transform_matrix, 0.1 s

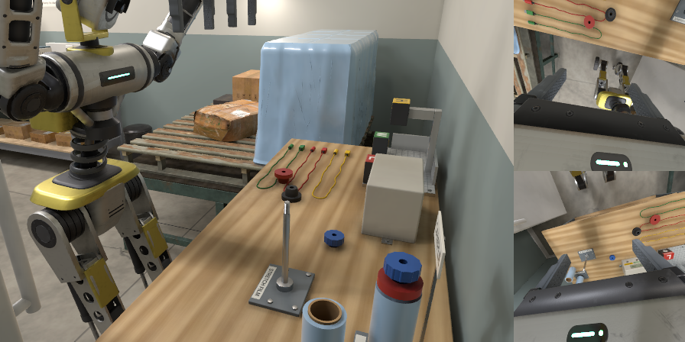R 341 -21 464, 0 0 -100, 0 100 0, 110. L 339 219 463, 0 0 -100, 0 -100 0, 110. Base. Camera 768 -743 494, -35 85 -39, 93 38 0
right matrix: -1.000 0.000 0.000 0.341 0.000 1.000 0.001 -0.021 0.000 0.001 -1.000 0.464; gripper: 0.110
left matrix: 1.000 0.001 0.001 0.339 0.001 -1.000 -0.001 0.219 0.001 0.001 -1.000 0.463; gripper: 0.110
base: 0.000 0.000 0.000

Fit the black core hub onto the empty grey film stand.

left matrix: 1.000 0.000 0.000 0.339 0.000 -1.000 0.000 0.219 0.000 0.000 -1.000 0.463
base: 0.026 0.001 0.098
